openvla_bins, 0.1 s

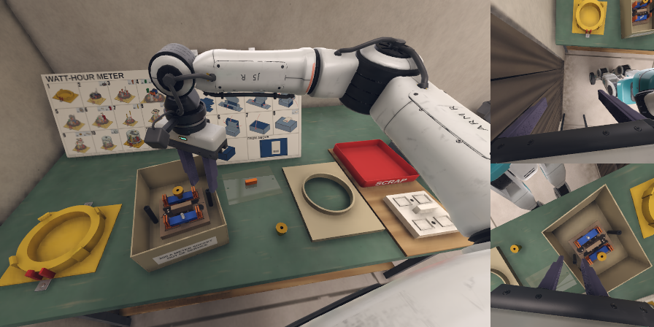R -103 48 450, 0 72 69, -92 -28 29, 44. L -499 185 -88, 0 72 69, 94 -24 25, 128. Base. Head -20 44. Camera 485, 0 -72 -69

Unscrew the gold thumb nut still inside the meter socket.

112 127 135 127 157 157 87 128 128 128 128 128 128 255 128 128 128 128 128
